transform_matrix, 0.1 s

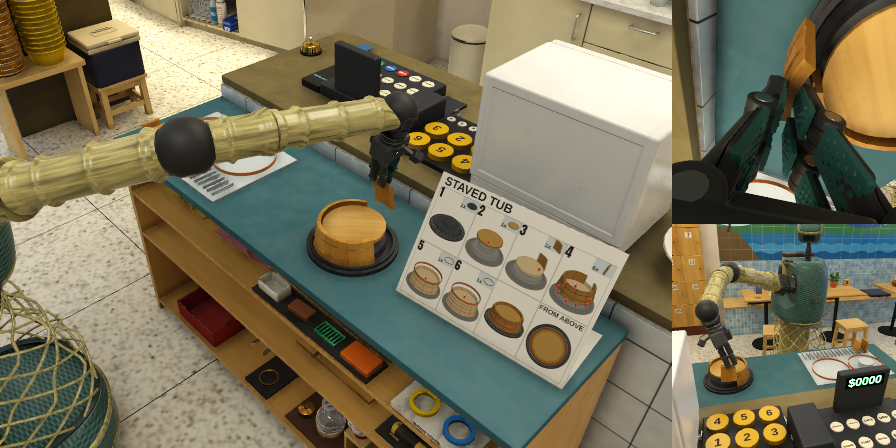R 843 -726 161, 16 29 -94, -99 11 -13, 10. Camera -227 -1496 1052, 59 51 -62, 65 -76 0
matrix: -0.069 -0.985 0.158 0.843 -0.951 0.113 0.287 -0.726 -0.301 -0.130 -0.945 0.161; gripper: 0.010

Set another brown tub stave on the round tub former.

matrix: -0.070 -0.985 0.158 0.835 -0.952 0.113 0.286 -0.725 -0.299 -0.131 -0.945 0.148; gripper: 0.000
